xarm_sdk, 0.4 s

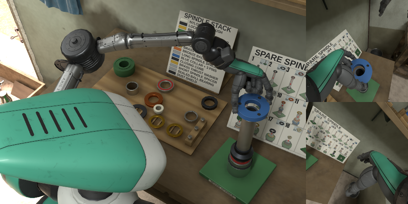R 467 -407 404, 2 0 -100, 100 3 2, 96, tips 15 -12 123, 21 106 124, 4 106 125, -13 107 122, -28 104 102. L 489 -130 325, -29 -39 -88, -79 62 -1, 54, tips 14 1 125, 15 -92 125, 6 -45 63, -10 -43 56, -22 -42 51. Base. Camera -149 -341 1050, 51 44 -74, 61 -79 -5
right.set_servo_cartesian([466.8, -406.7, 404.5, 178.8, 0.0, 91.8])
right.set_gripper_position(850)
right.move_thumb(14.9, -12.0, 123.1)
right.move_index(21.1, 105.6, 124.2)
right.move_middle(3.9, 106.3, 125.3)
right.move_ring(-12.5, 106.7, 121.6)
right.move_little(-28.1, 104.4, 102.2)
left.set_servo_cartesian([488.7, -129.7, 324.9, -179.2, -28.8, -128.5])
left.set_gripper_position(482)
left.move_thumb(14.3, 1.1, 124.6)
left.move_index(14.6, -92.2, 125.3)
left.move_middle(6.4, -44.6, 63.3)
left.move_ring(-9.9, -42.6, 56.1)
left.move_little(-22.1, -41.8, 51.4)
base.move(0.0, 0.0, 0.0)

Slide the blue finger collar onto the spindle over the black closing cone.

right.set_servo_cartesian([466.3, -406.5, 404.7, 178.8, 0.1, 91.8])
left.set_servo_cartesian([487.6, -129.1, 306.1, -179.2, -28.8, -128.5])
left.set_gripper_position(347)
left.move_thumb(17.0, -28.9, 123.8)
left.move_index(16.6, -65.5, 124.6)
left.move_middle(6.4, -44.6, 63.5)
left.move_ring(-9.9, -42.6, 56.3)
left.move_little(-21.8, -41.8, 51.4)
base.move(0.0, -0.1, 0.0)
